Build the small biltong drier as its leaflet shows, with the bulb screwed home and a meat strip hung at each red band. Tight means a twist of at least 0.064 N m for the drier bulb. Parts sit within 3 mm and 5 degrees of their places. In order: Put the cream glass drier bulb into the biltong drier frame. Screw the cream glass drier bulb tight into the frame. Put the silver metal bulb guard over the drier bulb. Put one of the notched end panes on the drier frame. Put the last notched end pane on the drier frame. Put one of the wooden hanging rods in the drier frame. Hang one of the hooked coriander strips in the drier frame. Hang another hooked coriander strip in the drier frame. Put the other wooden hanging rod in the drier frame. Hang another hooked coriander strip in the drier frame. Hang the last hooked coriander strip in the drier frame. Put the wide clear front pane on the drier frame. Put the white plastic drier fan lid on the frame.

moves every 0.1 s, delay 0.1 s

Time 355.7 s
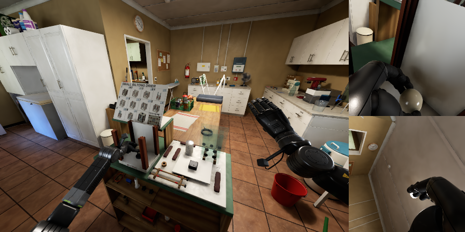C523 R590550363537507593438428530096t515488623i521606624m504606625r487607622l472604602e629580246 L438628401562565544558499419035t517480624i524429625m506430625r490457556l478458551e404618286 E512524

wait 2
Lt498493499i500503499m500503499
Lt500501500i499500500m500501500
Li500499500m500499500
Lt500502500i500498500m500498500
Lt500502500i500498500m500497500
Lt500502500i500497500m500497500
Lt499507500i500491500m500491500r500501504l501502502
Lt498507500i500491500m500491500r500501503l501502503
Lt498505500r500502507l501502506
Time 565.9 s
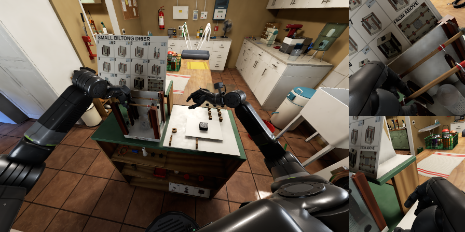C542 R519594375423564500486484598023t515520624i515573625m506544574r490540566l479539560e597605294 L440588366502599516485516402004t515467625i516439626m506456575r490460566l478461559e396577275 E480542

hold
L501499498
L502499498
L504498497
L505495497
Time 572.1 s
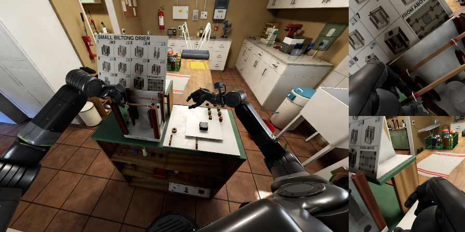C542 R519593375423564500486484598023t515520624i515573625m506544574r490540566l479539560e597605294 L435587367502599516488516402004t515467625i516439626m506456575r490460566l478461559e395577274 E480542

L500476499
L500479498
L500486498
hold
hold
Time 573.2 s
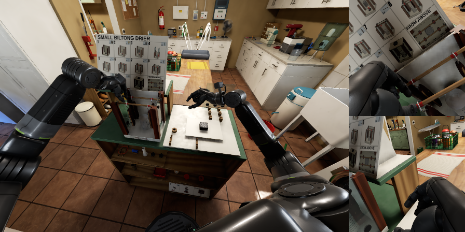C542 R519593375423564500486484598023t515520624i515573625m506544574r490540566l479539560e598605294 L440579366502599516488516402004t515467625i516439626m506456575r490460566l478461559e397573277 E480542

L524501494
L525501494500501500500
L524502494
L524503495500502500500
L524503495
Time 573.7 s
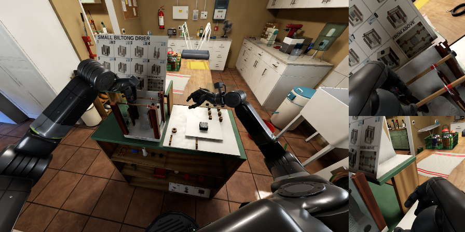C542 R519593375423564500486484598023t515520624i515573625m506544574r490540566l479539560e597605294 L453580364502599516486516402004t515467625i516439626m506456575r490460566l478461559e402574281 E480542

L522505495500502500500
L520507495500502500500e507500504
L512511496e504503501
L505512498500501500500
L502513498
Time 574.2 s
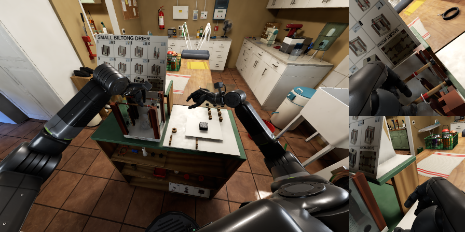C542 R519593375423564500486484598023t515520624i515573625m506544574r490540566l479539560e597605294 L461583363502599516484516403004t515467625i516439626m506456575r490460566l478461559e405575282 E480542

L503510498
L505506497
L506501497
L505499498
L504498498
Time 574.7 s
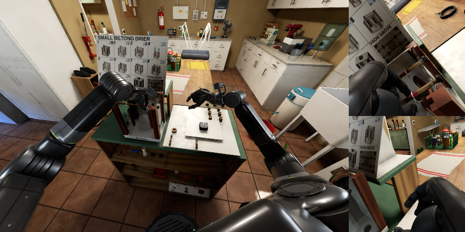C542 R519594375423564500486484598023t515520624i515573625m506544574r490540566l479539560e597605294 L464588362503599515483516403004t515467625i516439626m506456575r490460566l478461559e406578282 E480542

hold
hold
hold
hold
L498499499
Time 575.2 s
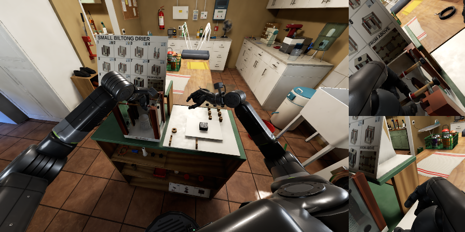C542 R519594375423564500486484598023t515520624i515573625m506544574r490540566l479539560e597605294 L465588362503599515483516403004t515467625i516439626m506456575r490460566l478461559e407578282 E480542

L497499499
L494498499
L493496499
L494488499
L497480499
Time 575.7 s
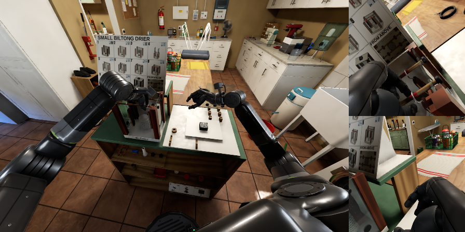C542 R519594375423564500486484598023t515520624i515573625m506544574r490540566l479539560e597605294 L463588363503599515483516403004t515467625i516439626m506456575r490460566l478461559e406577282 E480542

L500476499
L501479499
L499486498
L499493498
hold
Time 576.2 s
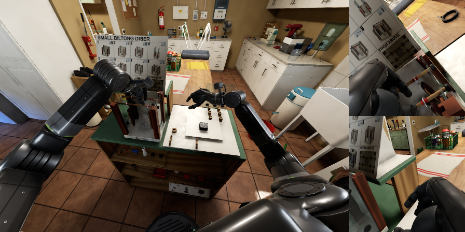C542 R519594375423564500486484598023t515520624i515573625m506544574r490540566l479539560e597605294 L463579363502599515483516403004t515467625i516439626m506456575r490460566l478461559e406573283 E480542

hold
hold
L492500500
L485500501
L477501502
L476501502
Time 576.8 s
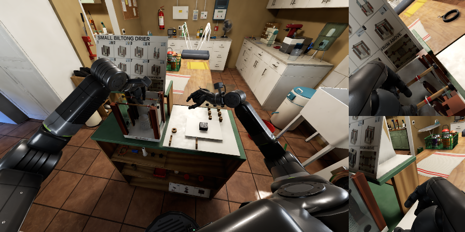C542 R519594375423564500486484598023t515520624i515573625m506544574r490540566l479539560e597605294 L459579363502599515483516403004t515467625i516439626m506456575r490460566l478461559e404573282 E480542

L475502502
L476502502
L477503502500501500500
L477504503
L480507502
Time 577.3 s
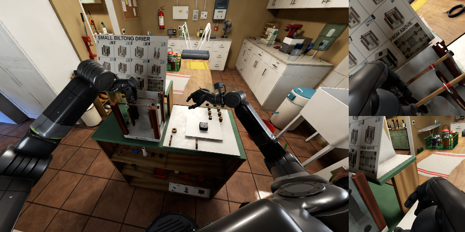C542 R519594375423564500486484598023t515520624i515573625m506544574r490540566l479539560e597605294 L449581365503599515483516403004t515467625i516439626m506456575r490460566l478461559e400574279 E480542

L484510501
L491512500
L496513499
L497511499
L494508499
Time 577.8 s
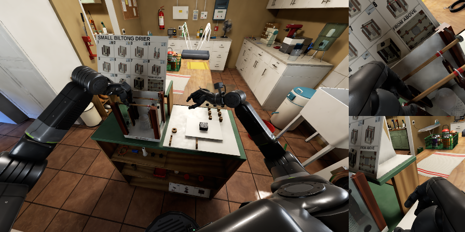C542 R519594375423564500486484598023t515520624i515573625m506544574r490540566l479539560e598605294 L443587366503599515482515403004t515467625i516439626m506456575r490460566l478461559e397577276 E480542

L493503499
L493501499
L495499499
L496499500
hold
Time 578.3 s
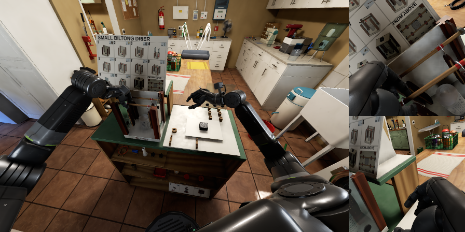C542 R519594375423564500486484598023t515520624i515573625m506544574r490540566l479539560e598605294 L441588366503599515483515403004t515467625i516439626m506456575r490460566l478461559e397578275 E480542

hold
L499498498
hold
hold
hold
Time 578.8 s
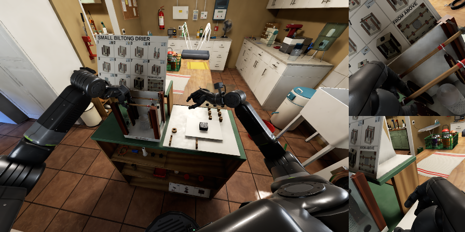C542 R519594375423564500486484598023t515520624i515573625m506544574r490540566l479539560e597605294 L440588366503599515483515403004t515467625i516439626m506456575r490460566l478461559e396578275 E480542

L501499499
L502499498
L504498498
L505496497
L504488498
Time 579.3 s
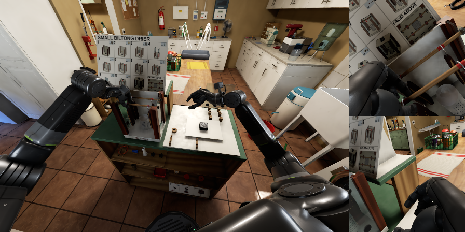C542 R519594375423564500486484598023t515520624i515573625m506544574r490540566l479539560e597605294 L441588366503599515483515403004t515467625i516439626m506456575r490460566l478461559e397578276 E480542

L502480498
L500476499
L499479498e499485504
L499486498
hold
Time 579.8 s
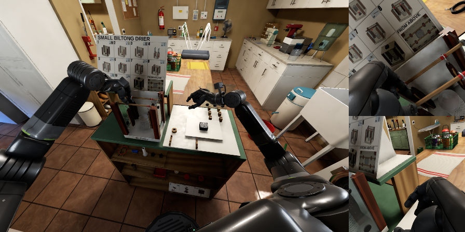C542 R519594375423564500486484598023t515520624i515573625m506544574r490540566l479539560e597605294 L442580366503599515482516403004t515467625i516439626m506456575r490460566l478461559e397572278 E480542

hold
L499499499
hold
L495500499
L487502500500499500500
L481506500500498500500
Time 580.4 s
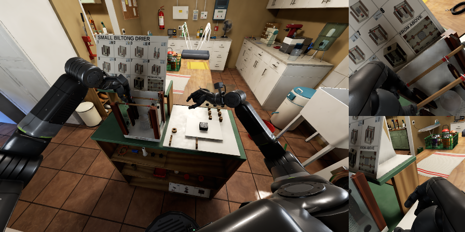C542 R519593375423564500486484598023t515520624i515573625m506544574r490540566l479539560e597605294 L441579366503599515483515403004t515467625i516439626m506456575r490460566l478461559e396572277 E480542

L479510500500497500500
L485513500
L492514499
L498514499
L501512498
